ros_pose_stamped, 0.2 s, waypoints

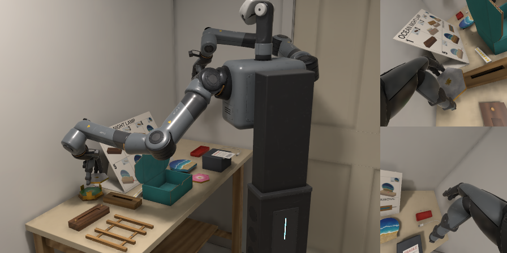R 532 100 432, 0 0 -100, 100 0 0, 96, tips 17 -13 122, 29 106 123, 6 107 125, -13 40 67. L 251 658 121, 4 1 -100, -89 45 -3, 83, tips 16 3 124, 28 -97 125, 6 -95 125, -14 -43 56. Base. Camera -1236 675 762, 92 -27 -29, -29 -96 -2
right_pose: {position: {x: 0.5315, y: 0.1004, z: 0.4324}, orientation: {x: 0.707, y: 0.707, z: 0.000, w: 0.000}}
right_gripper: {position: 0.0960}
right_thumb: {thumb_x: 0.0168, thumb_y: -0.0130, thumb_z: 0.1218}
right_index: {index_x: 0.0291, index_y: 0.1059, index_z: 0.1235}
right_middle: {middle_x: 0.0056, middle_y: 0.1070, middle_z: 0.1246}
right_ring: {ring_x: -0.0131, ring_y: 0.0404, ring_z: 0.0672}
left_pose: {position: {x: 0.2514, y: 0.6576, z: 0.1214}, orientation: {x: -0.526, y: 0.851, z: -0.006, w: 0.017}}
left_gripper: {position: 0.0830}
left_thumb: {thumb_x: 0.0164, thumb_y: 0.0032, thumb_z: 0.1238}
left_index: {index_x: 0.0282, index_y: -0.0974, index_z: 0.1246}
left_middle: {middle_x: 0.0056, middle_y: -0.0951, middle_z: 0.1249}
left_ring: {ring_x: -0.0136, ring_y: -0.0431, ring_z: 0.0562}
base: {forward: 0.0000, left: 0.0000, turn_left: 0.000}

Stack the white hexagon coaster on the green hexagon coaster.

right_pose: {position: {x: 0.5316, y: 0.1003, z: 0.4323}, orientation: {x: 0.707, y: 0.707, z: 0.000, w: 0.000}}
right_thumb: {thumb_x: 0.0168, thumb_y: -0.0127, thumb_z: 0.1219}
right_ring: {ring_x: -0.0135, ring_y: 0.0396, ring_z: 0.0677}
left_pose: {position: {x: 0.2899, y: 0.6747, z: 0.0931}, orientation: {x: -0.537, y: 0.844, z: -0.004, w: 0.020}}
left_gripper: {position: 0.0681}
left_thumb: {thumb_x: 0.0185, thumb_y: -0.0134, thumb_z: 0.1249}
left_index: {index_x: 0.0272, index_y: -0.0827, index_z: 0.1263}
left_middle: {middle_x: 0.0056, middle_y: -0.0936, middle_z: 0.1256}
left_ring: {ring_x: -0.0135, ring_y: -0.0431, ring_z: 0.0561}
base: {forward: 0.0001, left: 0.0000, turn_left: 0.000}
